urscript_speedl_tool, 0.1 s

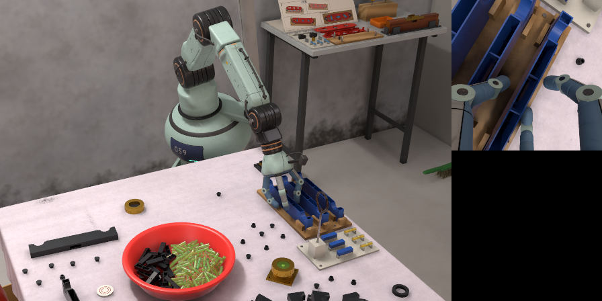R 184 1031 1577, 26 90 -35, -88 7 -48, 51, tips 0 -34 147, 29 17 147, -29 16 146. Base. Camera 1068, 1 48 88, 100 -1 0

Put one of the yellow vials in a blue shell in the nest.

speedl(in_tool([0.037, -0.006, -0.077, 0.00, 0.00, 0.00]), a=5)
rq_move(162)
set_thumb([0.000, 0.000, 0.000])
set_index([0.000, 0.000, 0.000])
set_middle([0.000, 0.000, 0.000])
set_base([0.000, 0.000, 0.00])
